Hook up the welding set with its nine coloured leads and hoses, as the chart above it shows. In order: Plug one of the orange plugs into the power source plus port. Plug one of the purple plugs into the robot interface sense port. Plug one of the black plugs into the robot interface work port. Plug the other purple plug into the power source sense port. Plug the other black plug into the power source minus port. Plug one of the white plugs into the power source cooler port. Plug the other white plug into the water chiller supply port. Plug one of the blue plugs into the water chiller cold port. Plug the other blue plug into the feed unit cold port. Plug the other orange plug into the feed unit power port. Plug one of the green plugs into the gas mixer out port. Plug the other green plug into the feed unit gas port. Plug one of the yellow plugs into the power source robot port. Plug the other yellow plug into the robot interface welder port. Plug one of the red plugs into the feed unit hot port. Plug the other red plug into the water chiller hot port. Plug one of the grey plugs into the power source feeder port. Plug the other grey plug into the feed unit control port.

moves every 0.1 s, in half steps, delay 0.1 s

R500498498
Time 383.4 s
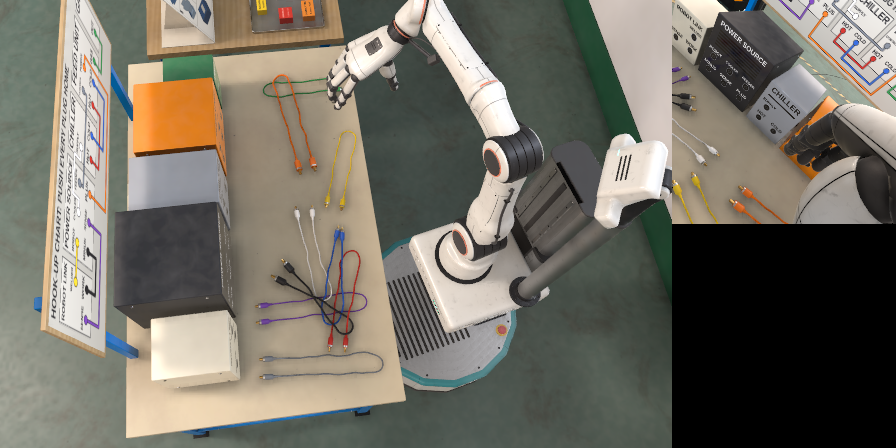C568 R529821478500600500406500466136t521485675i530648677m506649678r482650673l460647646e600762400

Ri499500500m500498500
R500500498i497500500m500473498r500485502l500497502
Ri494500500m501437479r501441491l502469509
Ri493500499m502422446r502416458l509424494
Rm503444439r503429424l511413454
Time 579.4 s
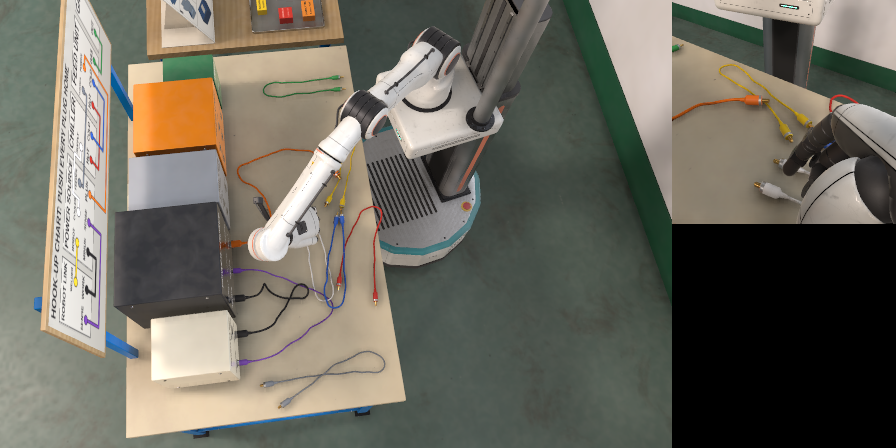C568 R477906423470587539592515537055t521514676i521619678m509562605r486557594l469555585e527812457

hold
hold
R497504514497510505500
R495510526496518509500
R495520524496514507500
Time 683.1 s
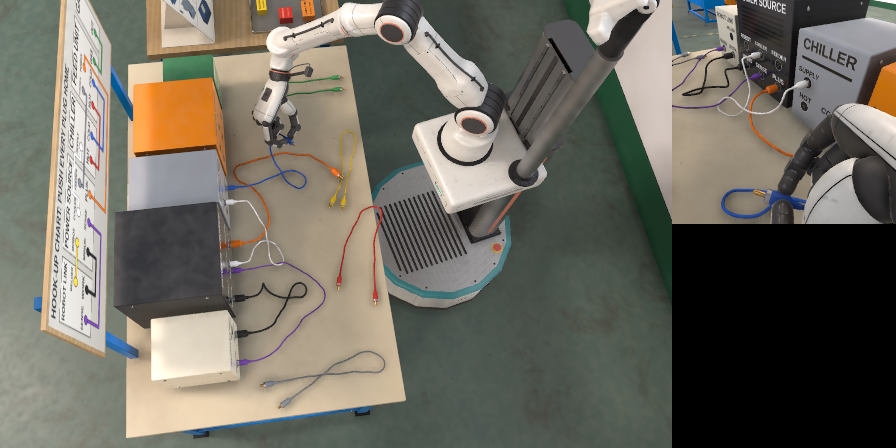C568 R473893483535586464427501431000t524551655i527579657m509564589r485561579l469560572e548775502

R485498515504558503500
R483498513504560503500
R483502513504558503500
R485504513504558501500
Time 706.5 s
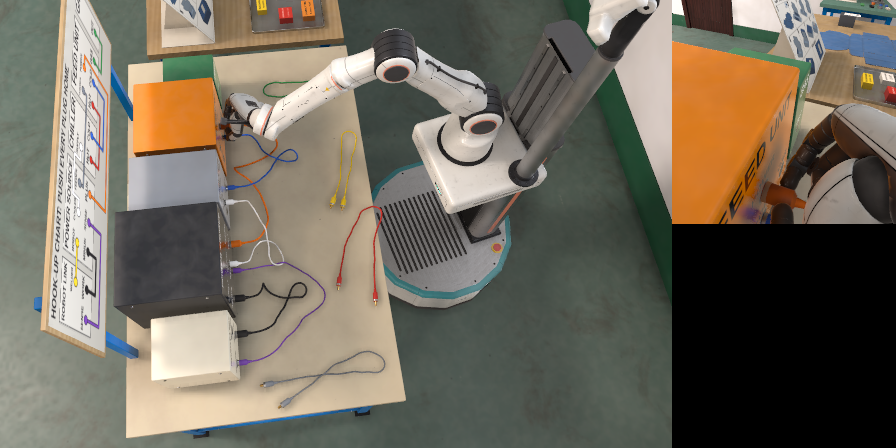C568 R424895495452588493485500599006t523548654i526585657m509565589r485561579l469560572e543775473

R504498499t500498499i500501499
R506496499t500497499i500501499
R508490502t500493500i499508499m500498505r500499502l500499502
R514482503t501494501i499508500m500499508r500497509l501497507
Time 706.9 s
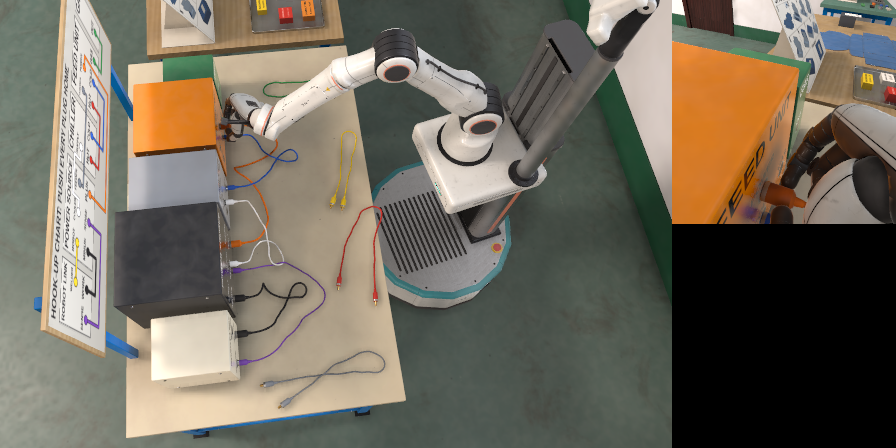C568 R424895495452588493485500599010t523545654i526587656m509564589r485561579l469560572e543775472

R531466508500502498500m500499508r500498506l501498505
R547456511503502496500i499501500m500500509r501496506l501498508
R547462511i499499500m500499508r501497505l501499506
R537476507m499499507
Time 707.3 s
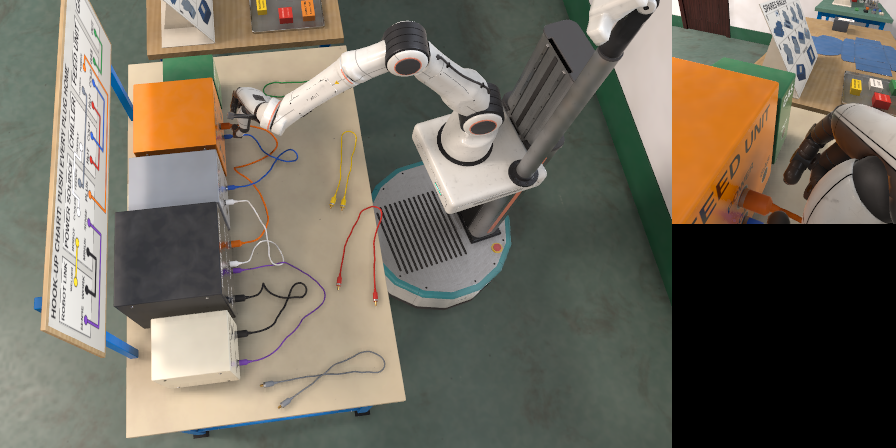C568 R432887497453588494486499599018t524539655i524594656m509563600r486557588l469556580e549769473

R522490504r500500503
Rr499501502l500499501
Rm500500501r499501502
hold
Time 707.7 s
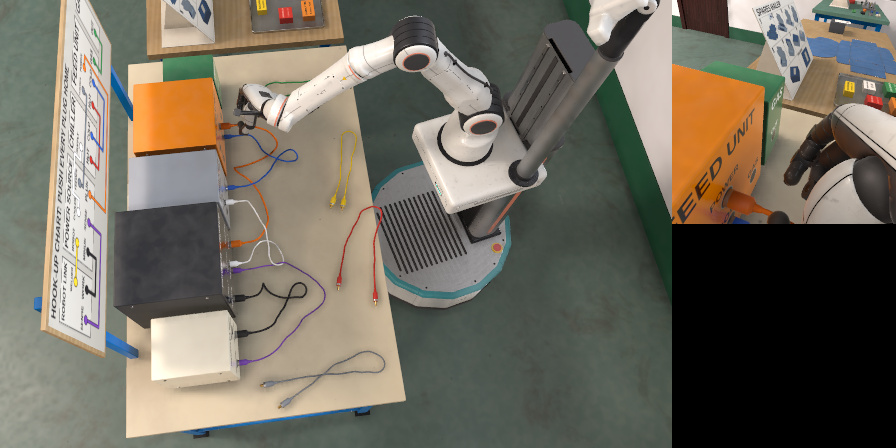C568 R435886498454588494486499599017t524539655i524594656m508562605r486556592l470556584e553765473

Rr500501502
hold
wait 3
R522490511498490500500
R543484521498478500500t500497500i500503500
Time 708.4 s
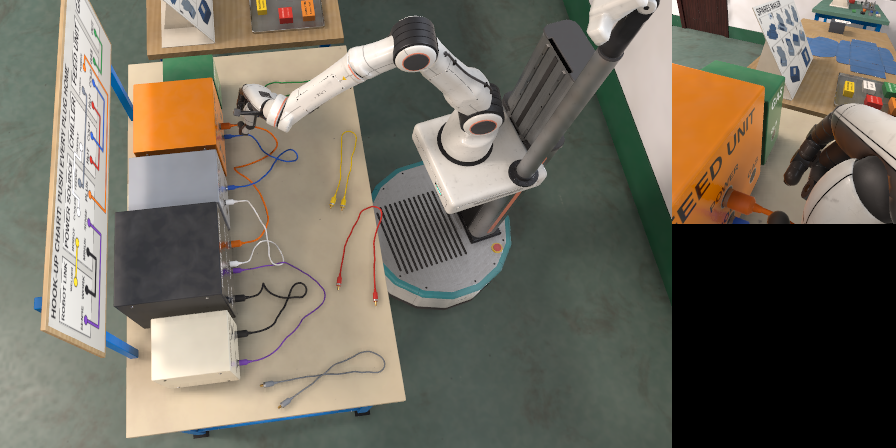C568 R436886498454588493485500599017t524539655i524594656m509561605r486557594l469555584e553765473

R555482531498468502500t499491502i499508502
R556488536498460502500t496487511i497513512
R550494534498460500500t496486518i498512520
R541496529498466500500t501483518i499515517
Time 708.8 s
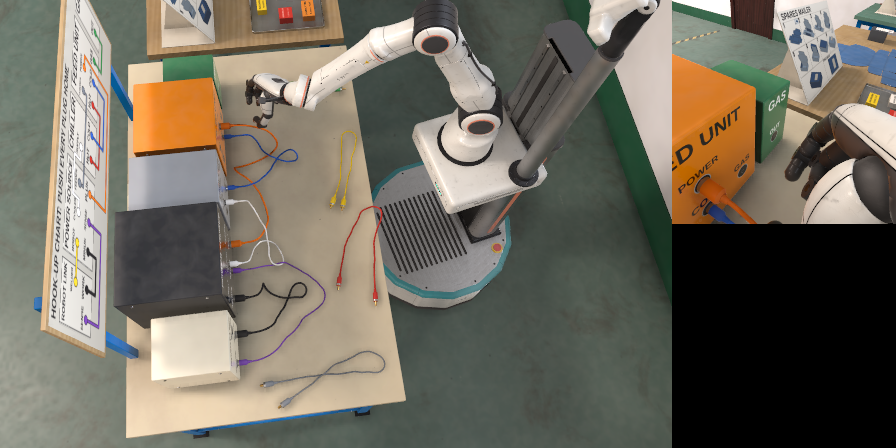C568 R447883503457588481461500592033t522529662i522605665m509562606r486557594l469555584e564758479

R532498523498474500500t502488511
R525498517498480500500t501493504i500507502
R520498514498484500500t500498501
R516498511498486500500t501499500
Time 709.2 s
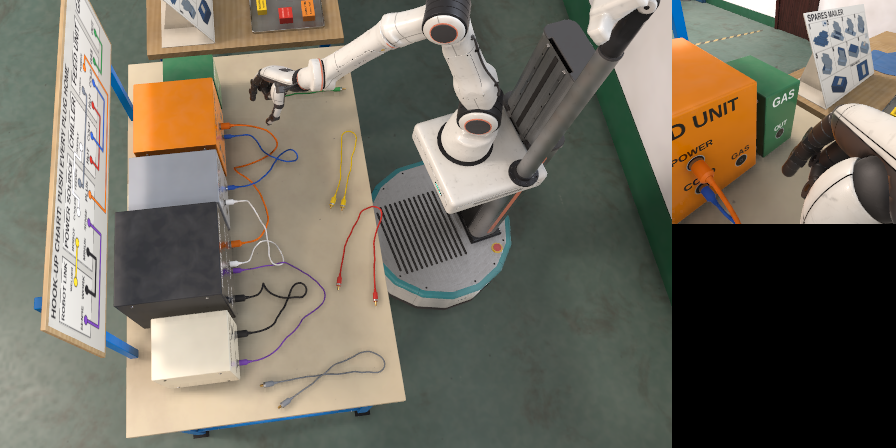C568 R453883507462588473444501583054t522515677i522618678m509562606r486557594l469555584e571755484

R513498509498488500500t499499500
R511498506500490500500
R511498506500492500500
R509496506498492502500
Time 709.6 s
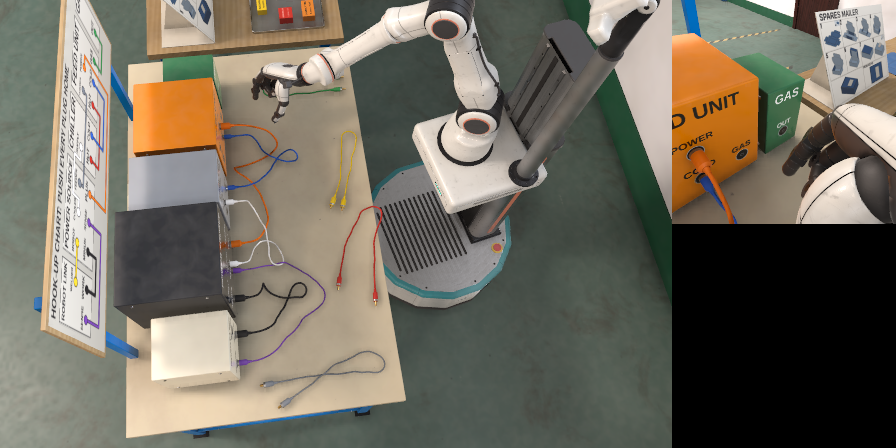C568 R456883509465589469437502578055t522514677i522619678m509562606r486557594l469555584e572754486

R509498506498492502500
R509500506500492500500
R509500504500492500500
R511498504498490500500
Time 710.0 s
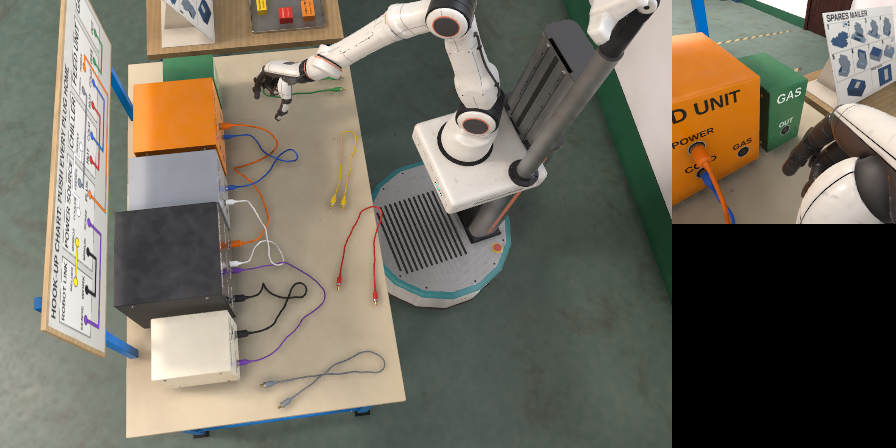C568 R458883511467589468433502574055t521514677i522619678m509562606r486557594l469555584e573754488

R513498509498490500500
R515500509498488500500
R518502510498484500500
R520502512498482500500
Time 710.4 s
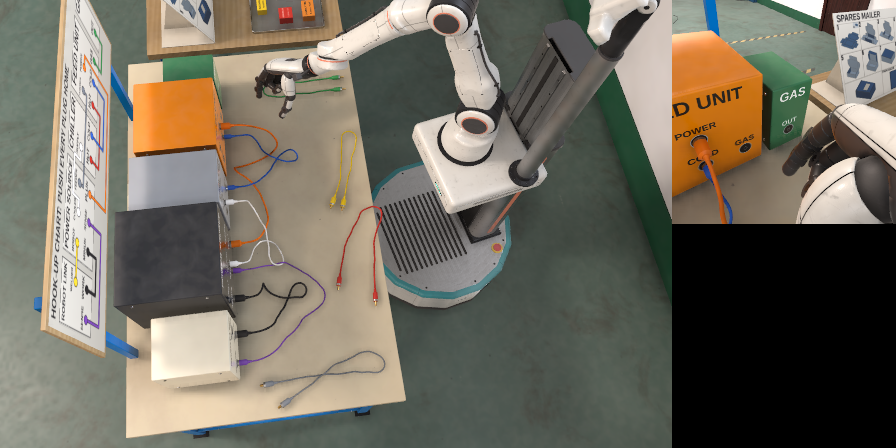C568 R461883512469588464428503569055t521514677i522619678m509562606r486557594l469555584e574754490

R526502522498474498500
R533502527498466498500
R540504534498458498500
R545504542498450498500
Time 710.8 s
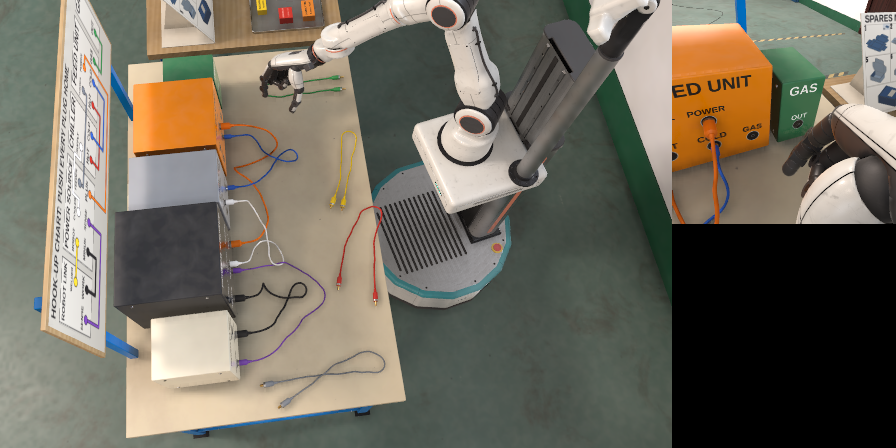C568 R467884517479588458415504552055t521514677i522619678m509562606r486557594l469555584e575754495

R549508549498444498500
R549508553498440498500
R543508549496440497500
R541508551499438496500
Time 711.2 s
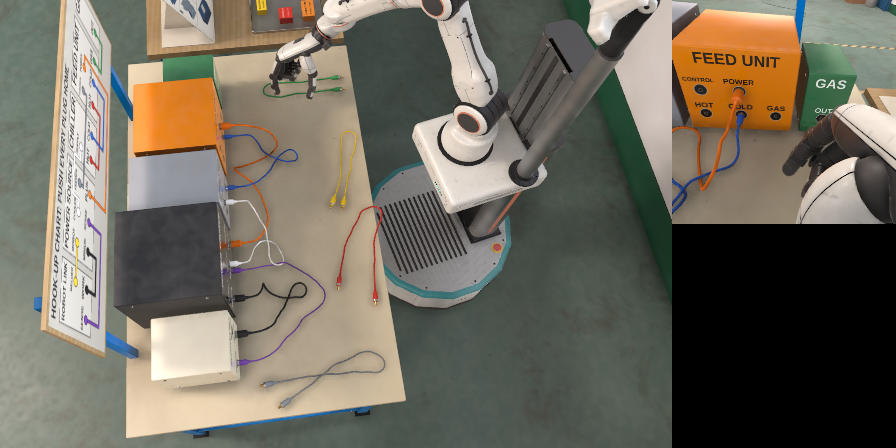C568 R477885525496589454402505518055t521514677i522619678m509562606r486557594l469555584e572759506

R537510548498440498500
R536510546498440498500
R534512545500440498500
R530512545500440498500
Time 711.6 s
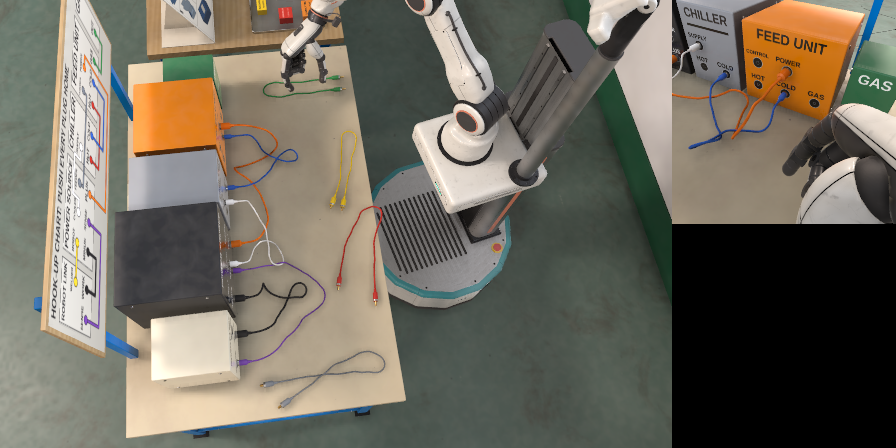C568 R488888537522588458406508468055t521514677i522619678m509562606r486557594l469555584e565770519

R526512542501440496500
R524514542501440496500
R521514539500440498500
R521516539500438498500
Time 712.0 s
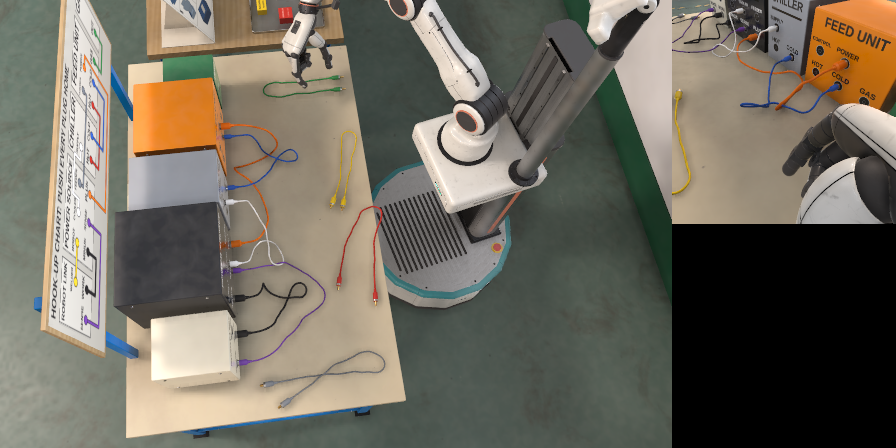C568 R495891548539588473429510431055t521514677i522619678m509562606r486557594l469555584e557784528

R517516536502440498500
R513518535502440498500
R511518535502438498500
R509522535502438498500
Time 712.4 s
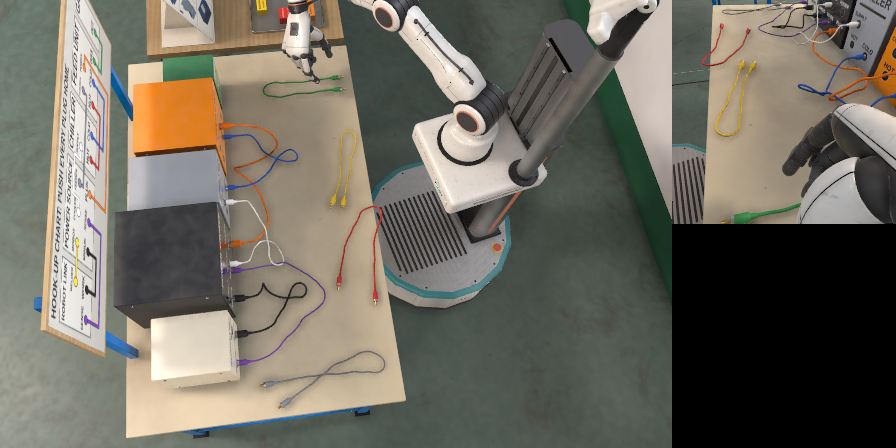C568 R499895558548588494466512407055t521514677i522619678m509562606r486557594l469555584e549798531

R510524533502440500500
R509526528502444500500
R507530526502452500500
R506536520502470500500
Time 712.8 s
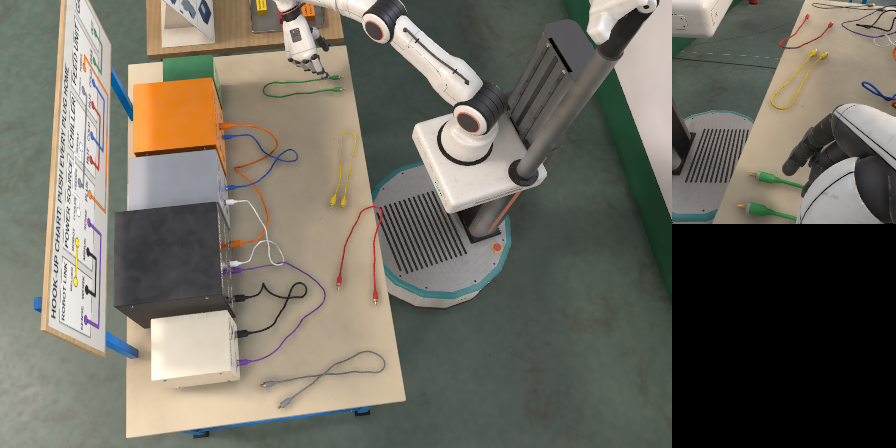C568 R502901567546587516507514401055t521514677i522619678m509562606r486557594l469555584e543809529

R507534514502486500500
R505520507
R500504500500498502500
hold
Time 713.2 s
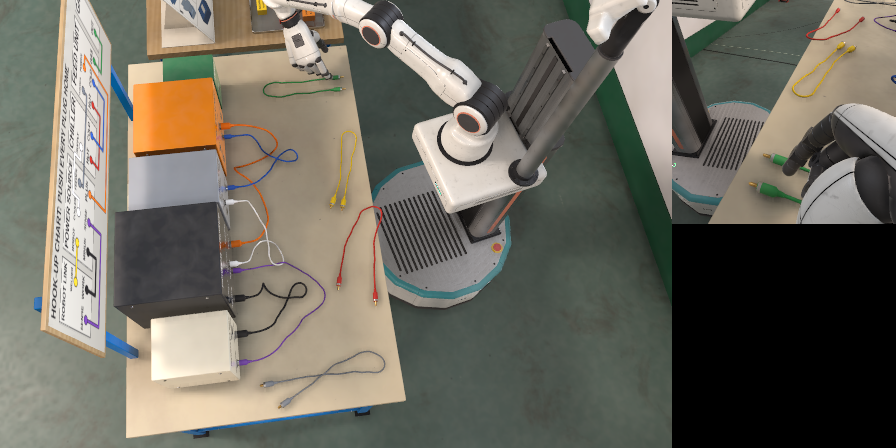C568 R503907570545587521516515402055t521514677i522619678m509562606r486557594l469555584e541813529

hold
hold
hold
R503498496
hold
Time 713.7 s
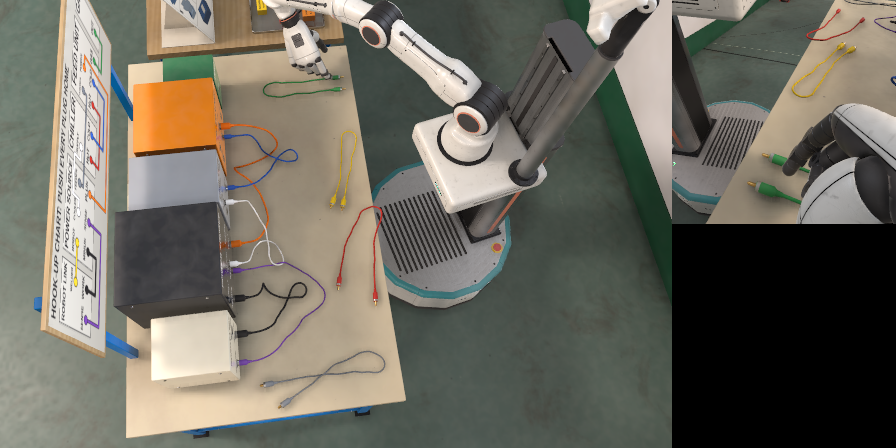C568 R503907570544587521517515403055t521514677i522619678m509562606r486557594l469555584e541813529

hold
hold
R521504498506502501500
R539512498510502502500
R535520497507502504500
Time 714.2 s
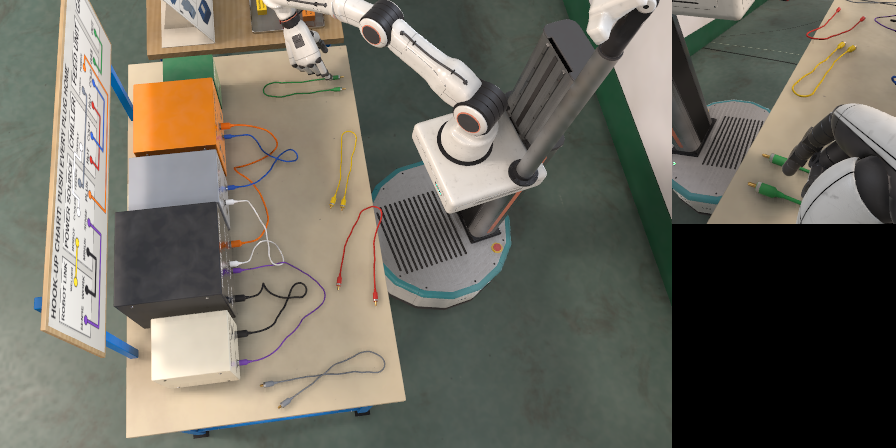C568 R504907569544587522516516403055t521514677i522619678m509562606r486557594l469555584e542810529

R519526498
R507524495
R504514493
R504504482
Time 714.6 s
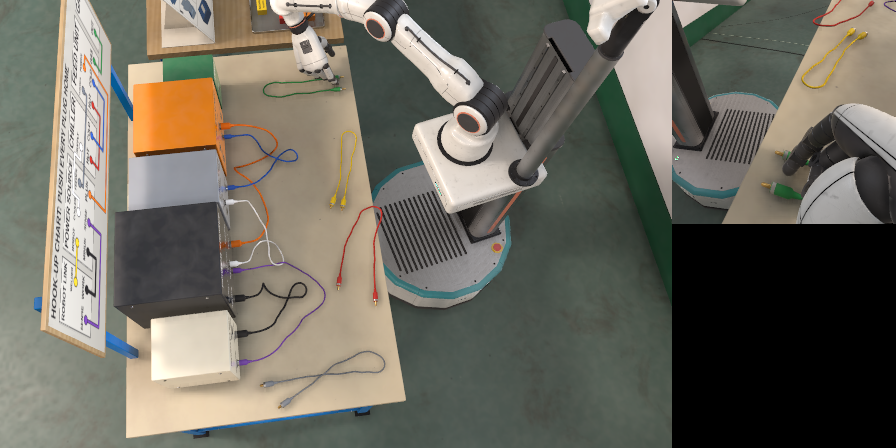C568 R509913569544587525515520403055t521514677i522619678m509562606r486557594l469555584e543806529

R505500476
R505498474
R507498477498500500500t500503500i500497500
R505502487492498498500t500505500i500495500
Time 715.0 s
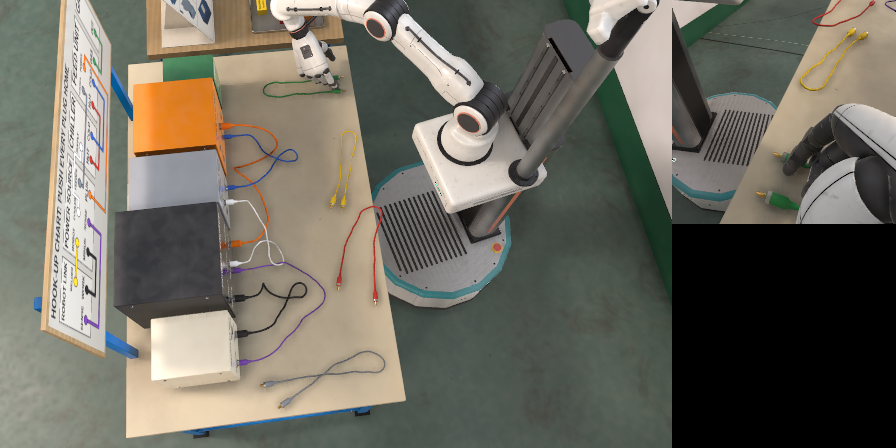C568 R509914565543587525515520403055t521514677i522619678m509562606r486557594l469555584e543803527

R502506498486498497500t500506499i500492495
R503510505482498496500t500509493i500489485
R503510505482498496500t501511484i500492487
R503510505482498496500t501509484i502492485
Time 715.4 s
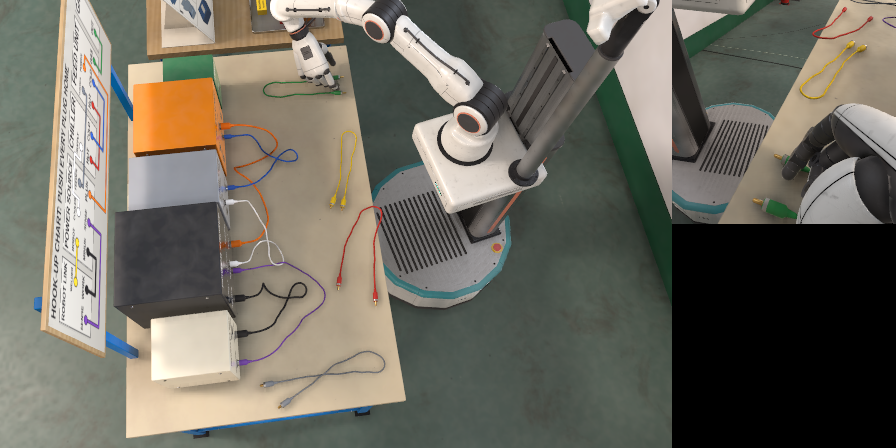C568 R510915564544588518517511402042t522521675i522608672m509562606r486557594l469555584e543808529

R503512505484498497500t500502492i503490491
R504514503491498496500t501504492i502490494
R504516499t502509494i501491499
R502514498t502511495i500495500
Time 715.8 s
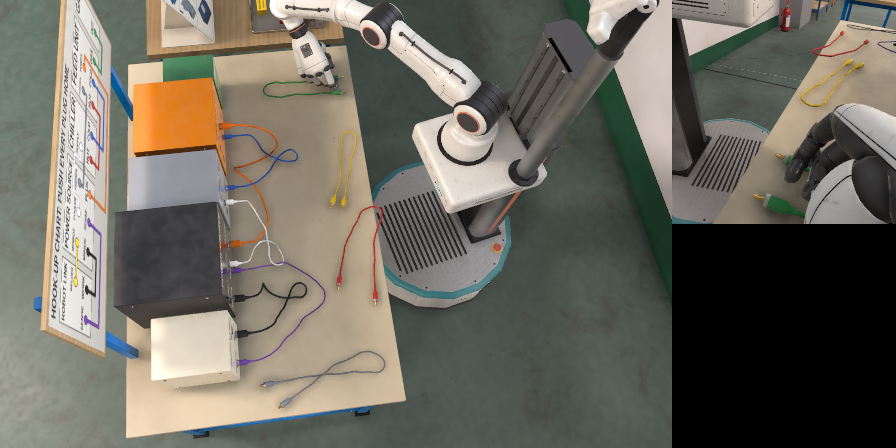C568 R510917564546588509519500402028t523530660i524596657m509562606r486557594l469555584e542818532

R502512500t501508498
Rt500505500
R502502498t500498499i501495498m500500499r500500499l501501499
Rt500498500i500499500m500501500r500500499l501500500
